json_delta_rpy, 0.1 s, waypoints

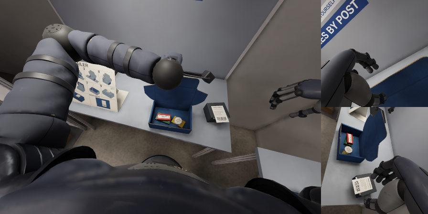R 358 -370 356, 0 0 -100, 50 87 0, 40, tips 15 19 124, 21 74 125, 4 74 125, -12 75 122, -27 77 109. L 485 9 349, 38 0 -93, -93 0 -38, 52, tips 14 -13 125, 24 -80 126, 6 -80 126, -10 -40 66, -22 -39 59. Base. Camera 117 10 668, 51 8 -86, 16 -99 0

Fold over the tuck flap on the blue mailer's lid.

{"right": {"position": {"x": 0.0, "y": 0.1, "z": 0.1}, "grip": 0.41, "thumb": {"thumb_x": -0.6, "thumb_y": -1.0, "thumb_z": -0.1}, "index": {"index_x": -0.3, "index_y": -0.9, "index_z": 0.7}, "middle": {"middle_x": 0.1, "middle_y": -0.6, "middle_z": 0.1}, "ring": {"ring_x": 0.0, "ring_y": 0.7, "ring_z": -0.6}}, "left": {"position": {"x": 11.5, "y": 5.6, "z": -13.1}, "rotation": {"roll": -0.4, "pitch": 0.1, "yaw": 0.1}, "grip": 0.29, "thumb": {"thumb_x": 0.6, "thumb_y": -12.7, "thumb_z": 0.0}, "index": {"index_x": 0.0, "index_y": 12.8, "index_z": 0.0}, "middle": {"middle_x": 0.0, "middle_y": 13.0, "middle_z": 0.0}, "ring": {"ring_x": 0.0, "ring_y": 0.1, "ring_z": 0.0}, "little": {"little_x": 0.5, "little_y": -0.1, "little_z": -0.5}}}
